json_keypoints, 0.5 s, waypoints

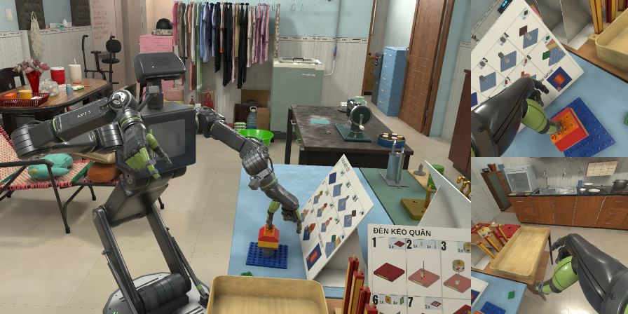R 527 -296 352, 50 41 -76, 64 -77 0, 54, tips 15 0 124, 14 94 125, 7 43 74, -10 40 66, -21 39 60. L 651 57 110, -1 -1 -100, -83 -56 1, 48, tips 16 -6 125, 15 -94 125, 6 -43 74, -10 -40 66, -22 -39 59. Base. Camera 1384 -833 739, -69 64 -33, 67 74 3
{"right": {"points": [467.0, -345.0, 443.0, 503.5, -267.0, 351.5, 550.5, -324.1, 351.6], "thumb": [14.9, -0.1, 124.0], "index": [14.5, 94.3, 125.2], "middle": [6.6, 43.3, 74.4], "ring": [-9.8, 40.2, 66.2], "little": [-21.4, 39.5, 59.7]}, "left": {"points": [652.2, 57.6, 229.9, 623.0, 37.4, 110.3, 679.3, 75.9, 109.5], "thumb": [15.5, -5.6, 125.1], "index": [15.0, -94.2, 125.2], "middle": [6.2, -43.3, 74.3], "ring": [-10.0, -40.4, 65.8], "little": [-21.6, -39.5, 59.2]}, "base": [0.0, 0.0, 0.000]}

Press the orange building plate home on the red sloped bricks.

{"right": {"points": [466.7, -345.1, 443.0, 503.3, -267.3, 351.5, 550.1, -324.1, 351.6], "thumb": [15.1, 0.5, 124.4], "index": [14.6, 94.8, 125.0], "middle": [6.6, 43.3, 73.7], "ring": [-9.8, 40.3, 65.6], "little": [-21.3, 39.0, 59.3]}, "left": {"points": [649.8, 56.0, 239.8, 620.1, 34.9, 119.8, 680.4, 76.3, 119.9], "thumb": [16.2, -0.3, 124.2], "index": [15.1, -94.2, 125.2], "middle": [6.2, -43.2, 73.6], "ring": [-10.0, -40.6, 65.7], "little": [-21.0, -39.6, 58.7]}, "base": [-0.3, -0.4, 0.001]}
